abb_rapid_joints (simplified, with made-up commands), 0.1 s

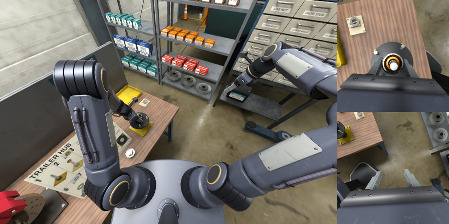R joints 30 15 21 82 -7 68 124, 504 -337 359, 26 25 -93, 69 -72 0, 66. L joints -23 41 -44 115 62 31 65, 460 207 116, 25 -29 -92, -76 -65 0, 57. Torso joints 556. Base. Head 0 55. Camera 47 0 779, 57 0 -82, 0 -100 0
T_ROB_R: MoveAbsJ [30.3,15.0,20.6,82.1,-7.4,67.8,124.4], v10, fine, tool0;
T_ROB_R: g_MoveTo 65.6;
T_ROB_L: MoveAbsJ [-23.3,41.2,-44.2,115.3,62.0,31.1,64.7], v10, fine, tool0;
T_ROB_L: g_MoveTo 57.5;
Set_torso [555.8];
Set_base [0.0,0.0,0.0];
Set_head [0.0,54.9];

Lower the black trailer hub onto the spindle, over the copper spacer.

T_ROB_R: MoveAbsJ [30.4,15.0,20.6,82.2,-7.4,67.8,124.3], v10, fine, tool0;
T_ROB_L: MoveAbsJ [-21.9,41.7,-43.0,115.4,63.3,30.3,62.9], v60, fine, tool0;
T_ROB_L: g_MoveTo 47.6;
Set_base [0.1,0.0,0.0];
